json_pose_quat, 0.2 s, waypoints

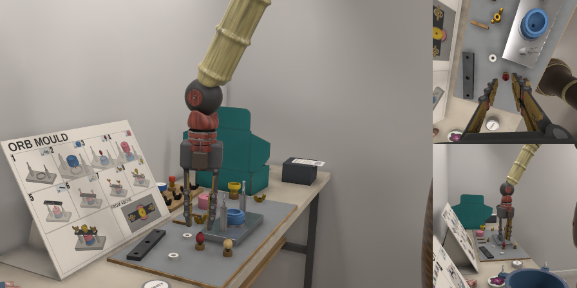R 598 289 905, 1 0 -100, -63 -78 0, 35. Camera -197 811 1259, 80 -57 -19, -57 -82 4
{"arm": {"position": [0.598, 0.289, 0.905], "rotation": [0.000, -0.944, 0.331, -0.006], "gripper": 0.035}}

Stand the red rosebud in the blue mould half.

{"arm": {"position": [0.597, 0.287, 0.894], "rotation": [0.003, -0.945, 0.327, -0.001]}}
